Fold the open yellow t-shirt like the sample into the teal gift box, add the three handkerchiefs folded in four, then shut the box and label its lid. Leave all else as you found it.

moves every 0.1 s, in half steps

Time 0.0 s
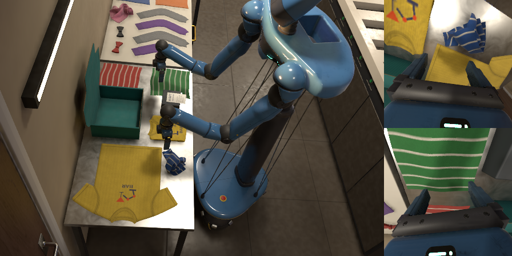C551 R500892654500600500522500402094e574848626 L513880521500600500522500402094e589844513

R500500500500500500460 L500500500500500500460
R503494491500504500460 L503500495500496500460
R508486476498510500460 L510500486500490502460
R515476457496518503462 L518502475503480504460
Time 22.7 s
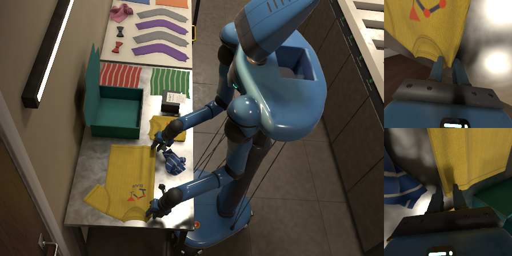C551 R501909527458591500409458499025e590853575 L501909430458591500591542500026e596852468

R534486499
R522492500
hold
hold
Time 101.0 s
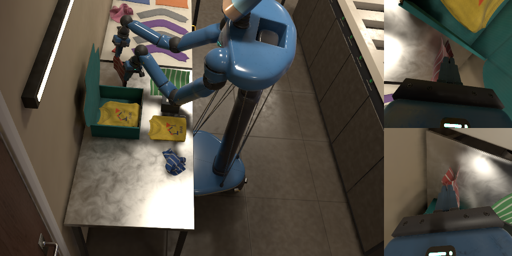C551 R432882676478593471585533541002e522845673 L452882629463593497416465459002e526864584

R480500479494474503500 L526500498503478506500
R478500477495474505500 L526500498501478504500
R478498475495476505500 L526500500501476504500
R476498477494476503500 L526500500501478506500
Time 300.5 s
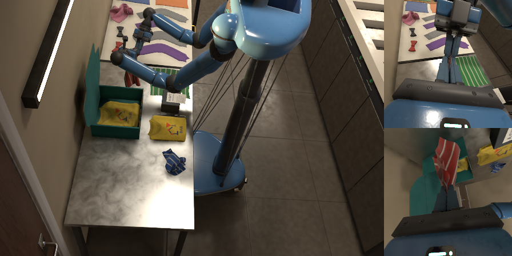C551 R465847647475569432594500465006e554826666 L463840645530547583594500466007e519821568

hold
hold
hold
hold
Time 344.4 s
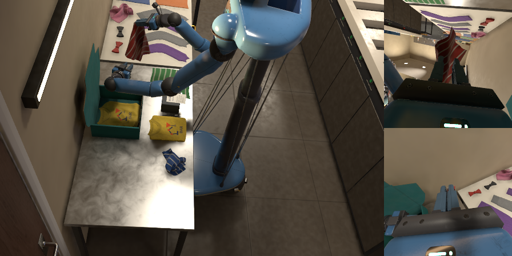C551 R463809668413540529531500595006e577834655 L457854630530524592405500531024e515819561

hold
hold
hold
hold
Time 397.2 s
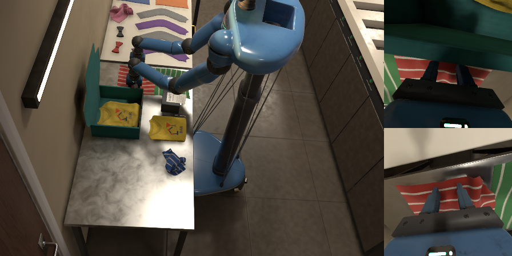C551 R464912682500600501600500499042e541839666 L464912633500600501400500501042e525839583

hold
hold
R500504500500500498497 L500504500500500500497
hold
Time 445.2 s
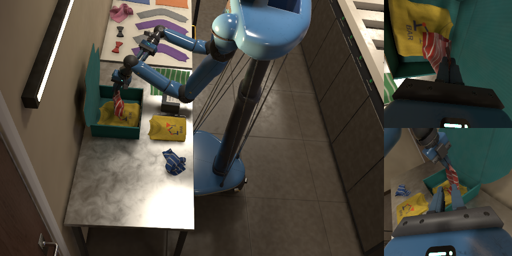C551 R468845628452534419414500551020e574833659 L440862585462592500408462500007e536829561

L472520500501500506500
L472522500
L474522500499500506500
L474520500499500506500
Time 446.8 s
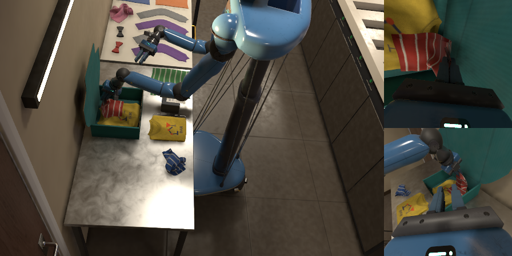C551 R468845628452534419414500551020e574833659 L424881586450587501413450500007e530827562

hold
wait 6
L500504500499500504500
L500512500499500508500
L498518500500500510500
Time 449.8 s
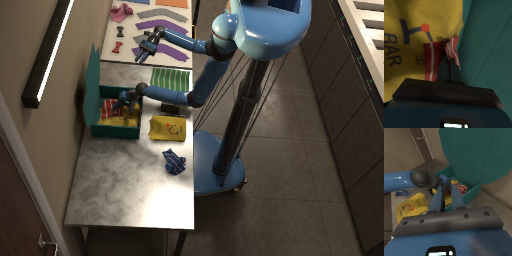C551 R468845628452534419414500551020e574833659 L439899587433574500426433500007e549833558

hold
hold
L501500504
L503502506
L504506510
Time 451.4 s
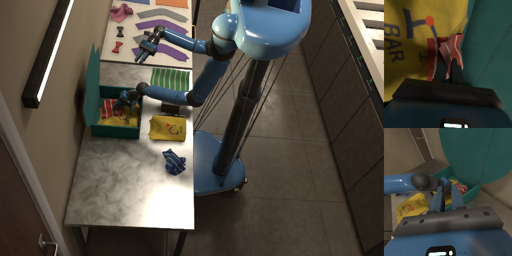C551 R468845628452534419414500551020e574833659 L440901590433574500426433500019e548833558

hold
hold
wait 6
L506496501
L512492500
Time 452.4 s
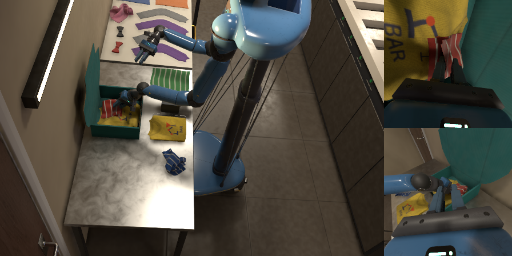C551 R468845628452534419414500551020e574833659 L441901590433574500426433500019e549833558

L516486500
L520482501
L524482500
L524480498500500498500
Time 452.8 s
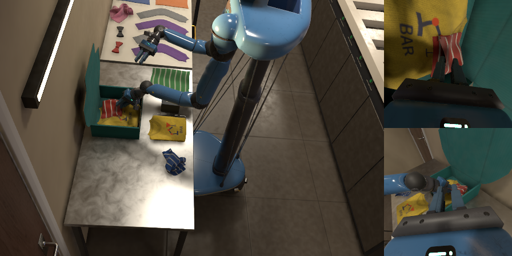C551 R468845628452534419414500551020e574833659 L445897590433575500425433500019e554834556

L524480498499500496500
L522480501499500496500
L518482501499500496500
L512480500501500494500
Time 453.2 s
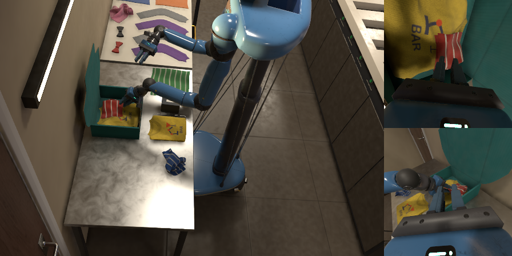C551 R468845628452534419414500551020e574833659 L450893590436577500423436500019e558834555

L508476499501500494500
L506476497499500494500
L506476497499500492500
L504474497501500492500
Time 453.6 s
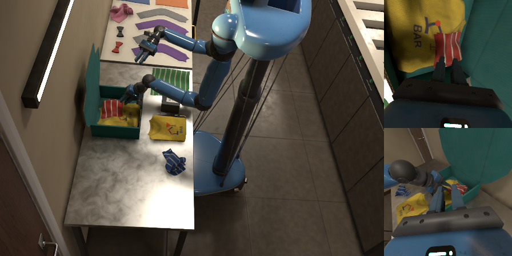C551 R468845628452534419414500551020e574833659 L451887589440580500420440500019e558834554

L504472497501500492500
L503470495499500492500
L503470495499500492500
L501470496501500494500
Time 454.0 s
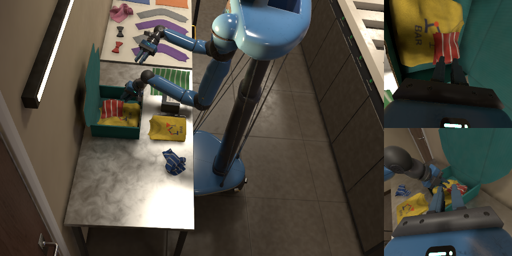C551 R468845628452534419414500551020e574833659 L452881588445583500417445500019e557834555

L499474496501500494500
L502482498
hold
L502498500
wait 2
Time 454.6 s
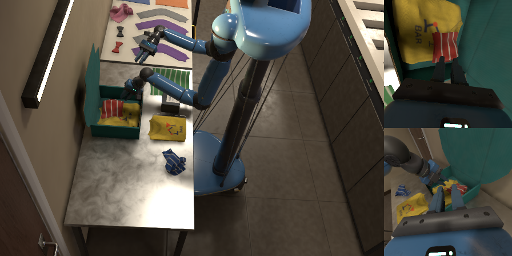C551 R468845628452534419414500551020e574833659 L452878588447585501415447500019e556834555

L492500503500500498492
L483500509499500496500
L474502512499500496500
L466506515499500496500
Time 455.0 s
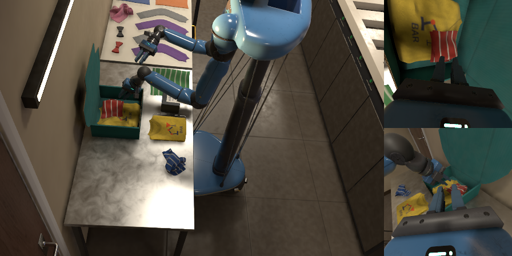C551 R468845628452534419414500551020e574833659 L449878590449586500414449500019e552834557

L466508517501500494500
L468508517501500494496
L470510515499500494500
L472512513499500494497
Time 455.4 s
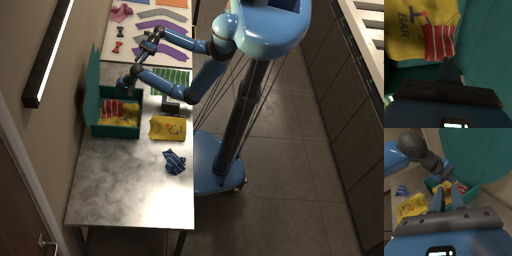C551 R468845628452534419414500551020e574833659 L441880593453588500412453500003e542831561

L474514512501500494500
L474516512501500494500
L476516512499500494500
L476516512499500496500
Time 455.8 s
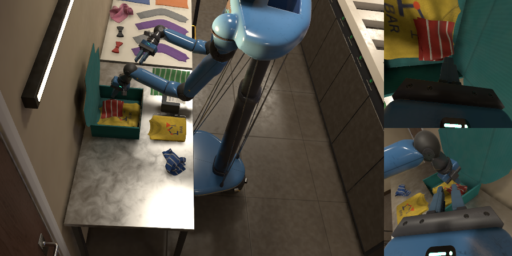C551 R468845628452534419414500551020e574833659 L435884596457590500410457500000e534828564

L478516512501500496500
L479518509501500494500
L479522509
L479526509500500498500
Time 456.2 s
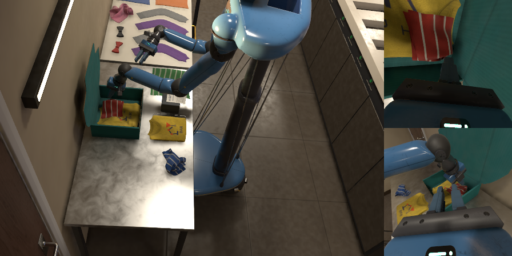C551 R468845628452534419414500551020e574833659 L430888598460592500408460500000e527825567

L481528507499500496500
L485530506
L491532505500500498500
L494532503
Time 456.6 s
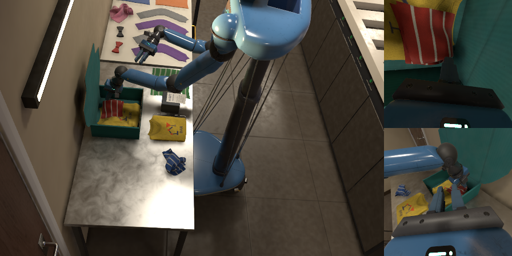C551 R468845628452534419414500551020e574833659 L427895600462593500407462500000e520821570

L496532503
L496532503
L498534500
L498532500
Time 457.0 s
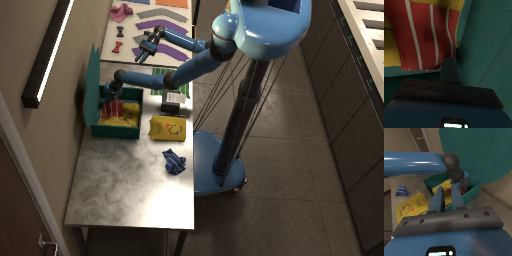C551 R468845628452534419414500551020e574833659 L426903600462593500407462500000e516818571

L500528500
L500520502
hold
L500502500
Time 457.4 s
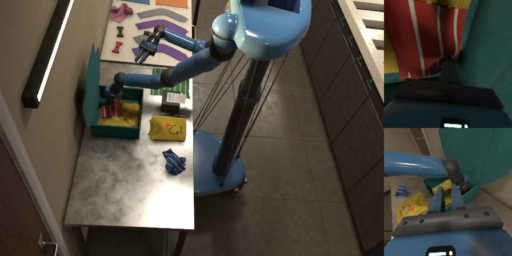C551 R468845628452534419414500551020e574833659 L426908600462593500407462500000e513816573

hold
hold
hold
hold
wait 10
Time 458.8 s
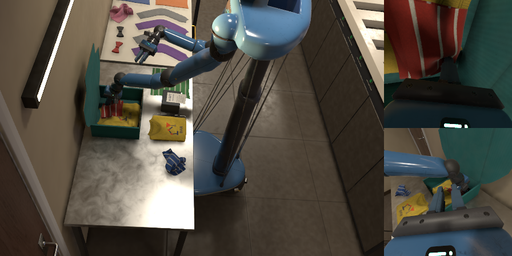C551 R468845628452534419414500551020e574833659 L426908600462593500407462500000e513815573

L502486500
L502472498
L503456495
L505446495
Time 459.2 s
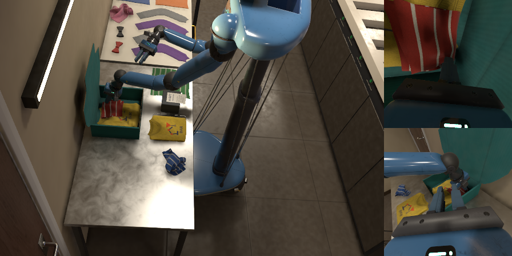C551 R468845628452534419414500551020e574833659 L426900599462593500407462500000e517819571

L509444495
L513444492
L521446491
L529448489
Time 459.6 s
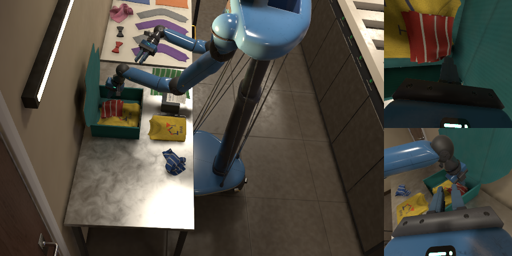C551 R468845628452534419414500551020e574833659 L430888598462593500407462500000e525824568

L535452490500500498500
L539456492
L543462493500500498500
L546466495499500496500
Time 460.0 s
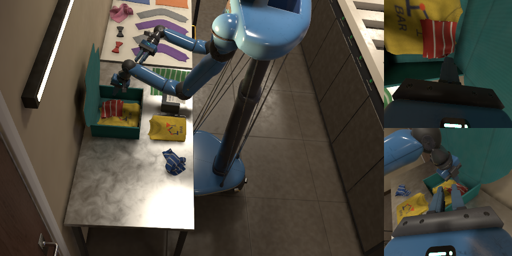C551 R468845628452534419414500551020e574833659 L439879596463593500407463500000e533828565

L550468496
L550470496501500496500
L544480497
L532488497
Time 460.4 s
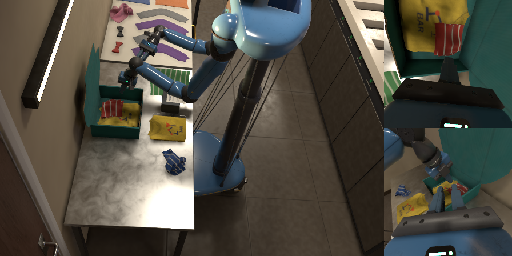C551 R468845628452534419414500551020e574833659 L449873595465594501406465500000e540831562

L518494499500500498500
hold
hold
hold
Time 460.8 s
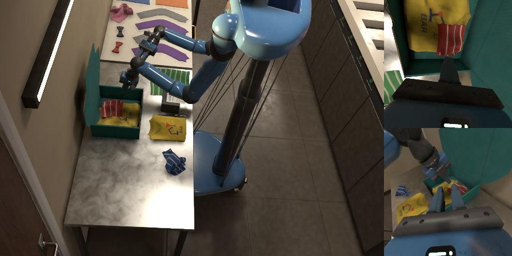C551 R468845628452534419414500551020e574833659 L450873595466594501406466500000e542831562

R504502512506498499523 L511496506500500498540
R508506525512494496500 L526492512499500496540
R514510540519492495500 L544492520499500496540
R518514550525490492500 L555492526499500494540
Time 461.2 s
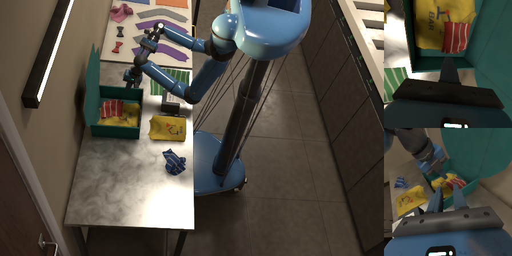C551 R470847635457544421412497547033e572833660 L457871599469595500405469500003e544832562

R522516553527490492500 L559492529499500492540
R525520555527490492500 L558494532501500492533
R526522553527488492500 L557498530501500492500
R528524550529488491500 L557498530501500492500
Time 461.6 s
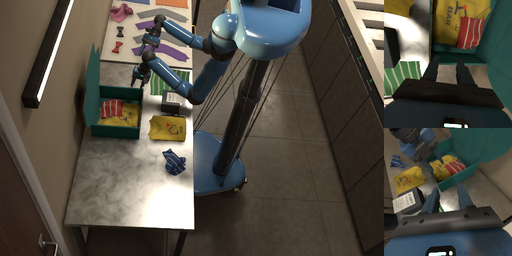C551 R476852647467562429408494538043e570832663 L470870605474597500403474500043e549833562

R530524550529490493500 L558498532501500492500
R532526550527490494500 L558498532501500492500
R534526547527488492500 L558500532499500492500
R536526549527490492500 L556500532499500492500
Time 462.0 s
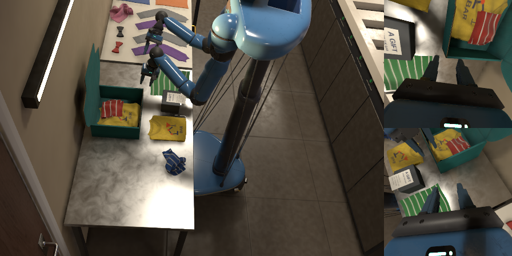C551 R483857658475577441405492529043e569832664 L483870613480598500402480500043e552833562

R540530548527490492500 L558504533501500492500
R544532548529488491500 L560508537501500492500
R548534549529488491500 L562510537501500492500
R554538548527490492500 L561514539501500492500
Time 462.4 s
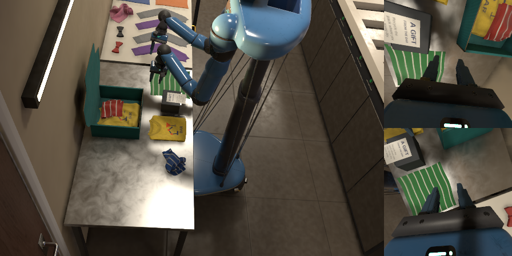C551 R493865669485589457402492519043e572832664 L496872621485599500401485500043e555833562

R556540548527490492500 L561518539500500490500
R556542546529490491500 L558520537500500490500
R555546540529490491500 L554522534501500492500
R554548536527490494500 L549526531501500492500
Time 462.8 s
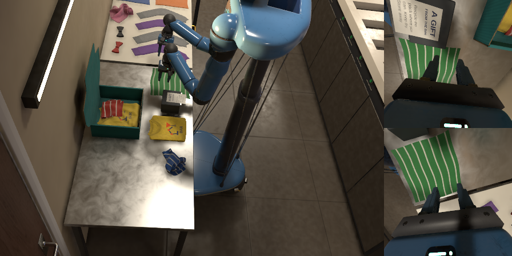C551 R505875678492597476401495510043e580834661 L508877629492600500400492500043e556833563

R551552530525490494500 L544532523501500492500
R548556525523490492500 L542538520501500492500
R548564521521492493500 L539554516501500492500
R545570517519494495500 L533570515501500492500
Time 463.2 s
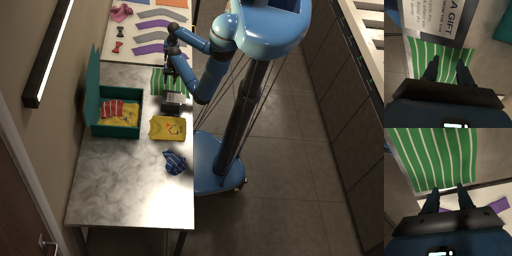C551 R516888684498600492400499503043e589835657 L517887633497600500400497500043e557833564

R534576513516494498500 L524578510501500494500
R521576507514496498500 L515578506501500496500
R509564503508498499500 L506564501
R502546500 L500546500
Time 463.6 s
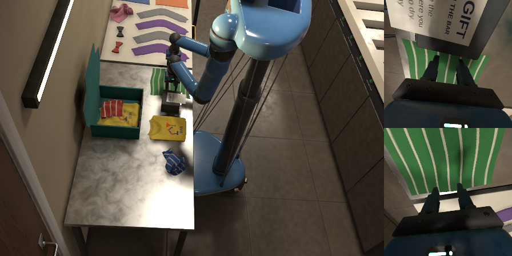C551 R520903685500600500400500500043e593835655 L520903634500600500400500500043e557833565

R498522500500500500500 L500524500
R500506500
hold
hold
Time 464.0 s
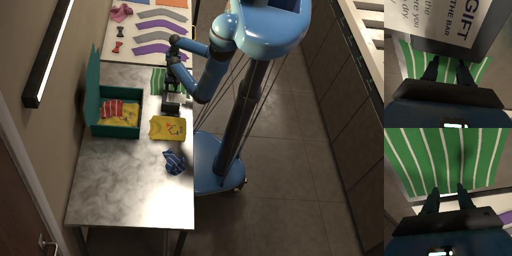C551 R520905685500600500400500500043e593835655 L520905634500600500400500500043e557833565

R500504500 L500504500
R500510500 L500510500
R500516502 L500516500
R500520502 L500520502
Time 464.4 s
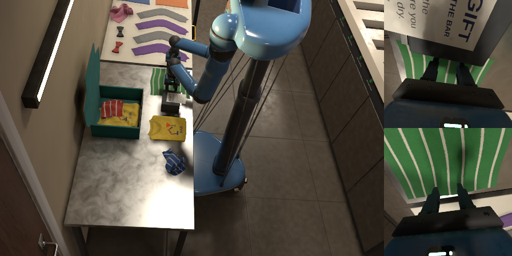C551 R520908686500600500400500500043e592835655 L520908634500600500400500500043e557833565

R500522502 L500522502
R500522502 L500522500
R500516502 L500516500
R500510500 L500512500
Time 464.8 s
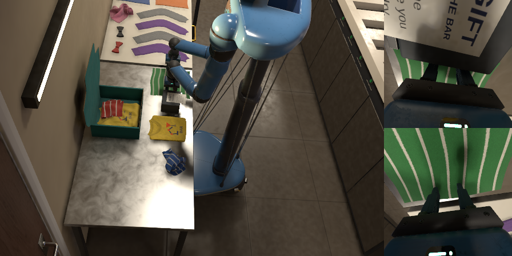C551 R520912686500600500400500500043e591835655 L520912635500600500400500500043e556833566

R500506500
L500502500
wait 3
R500502500500500500497 L500500500500500500497
hold
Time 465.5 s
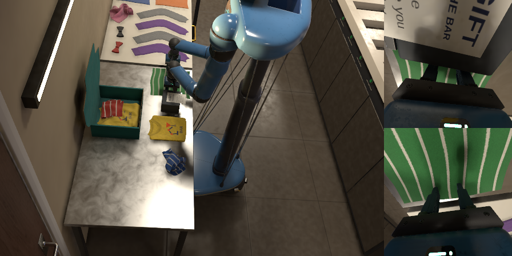C551 R520912686500600500400500500043e591835656 L520912635500600500400500500043e556833566

hold
L500500500500500500497
R500502500500500500497 L500500500500500500497
R500502500500500500497
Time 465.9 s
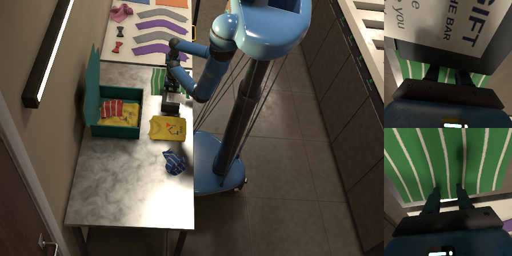C551 R520912686500600500400500500040e591835656 L520912635500600500400500500037e556833566

L500500500500500500497
R502502500500500500497
L500500500500500500497
R500502500500500500497
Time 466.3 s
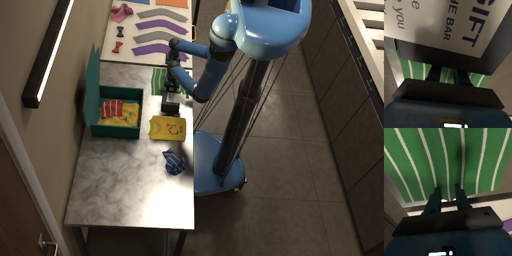C551 R520912686500600501400500500034e591835655 L520912635500600500400500500031e556833566

L500500500500500500497
R500502500500500500497
L498500500500500500497
R500502500500500500497
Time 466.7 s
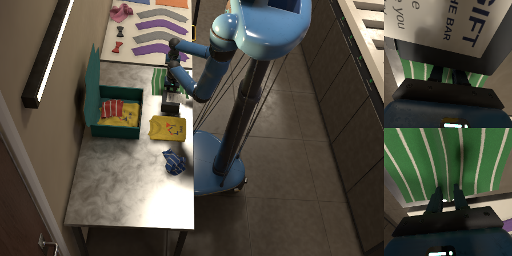C551 R520912686500600501400500500029e591835656 L520912635500600500400500500025e556833566

L500500500500500500497
R502502500498500500497
L500502500500500500497
R500502500500500500497
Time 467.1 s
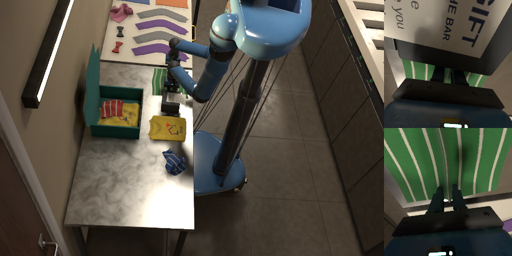C551 R520912686500600500400500500023e591835655 L520912635500600500400500500019e556833566

L500500500500500500497
R500502500500500500497
L500502500500500500497
R500502500500500500497
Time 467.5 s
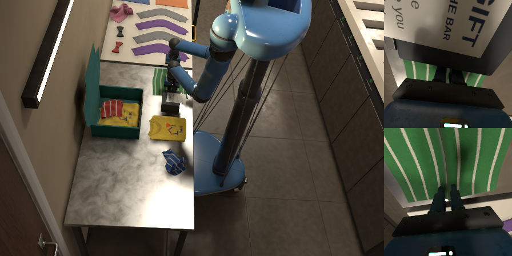C551 R520912686500600500400500500017e591835656 L520912635500600500400500500014e556833566

L500500500500500500497
R500502500500500500497
L500500500500500500497
R500502498500500500497
